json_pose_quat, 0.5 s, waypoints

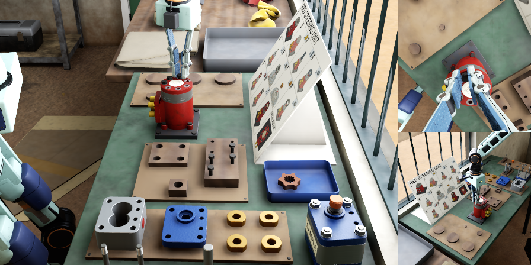R 503 83 969, -1 0 -100, 82 -57 -1, 13. Base. Camera 314 -1095 1527, 16 83 -53, 98 -21 -2
{"arm": {"position": [0.503, 0.083, 0.969], "rotation": [0.002, -0.887, -0.462, 0.003], "gripper": 0.013}, "base": [0.000, 0.000, 0.000]}

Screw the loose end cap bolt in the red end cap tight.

{"arm": {"position": [0.506, 0.077, 0.969], "rotation": [0.001, -0.995, 0.097, 0.001], "gripper": 0.007}}
